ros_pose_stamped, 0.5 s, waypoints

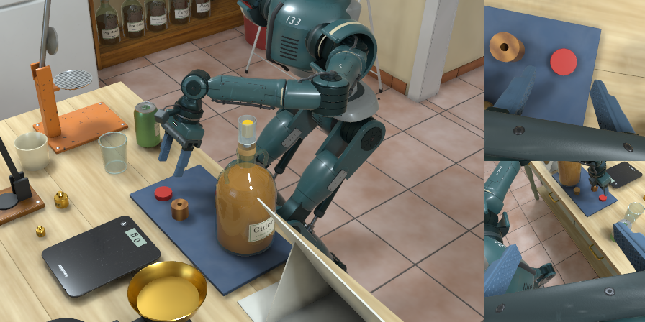R 255 -86 462, 28 77 -57, 96 -24 14, 110. L 591 296 97, 38 6 -92, 12 -99 -2, 65. Base. Camera 1032 1488 1054, -38 -71 -60, -89 46 1
right_pose: {position: {x: 0.2545, y: -0.0863, z: 0.4620}, orientation: {x: -0.679, y: -0.569, z: -0.401, w: 0.235}}
right_gripper: {position: 0.1100}
left_pose: {position: {x: 0.5912, y: 0.2961, z: 0.0973}, orientation: {x: -0.979, y: -0.057, z: -0.193, w: 0.019}}
left_gripper: {position: 0.0654}
base: {forward: 0.0000, left: 0.0000, turn_left: 0.000}

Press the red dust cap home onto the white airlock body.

right_pose: {position: {x: 0.2546, y: -0.0863, z: 0.4620}, orientation: {x: -0.679, y: -0.569, z: -0.401, w: 0.235}}
left_pose: {position: {x: 0.6157, y: 0.2991, z: 0.0295}, orientation: {x: -0.979, y: -0.058, z: -0.193, w: 0.019}}
left_gripper: {position: 0.0554}
base: {forward: 0.0001, left: 0.0001, turn_left: 0.000}
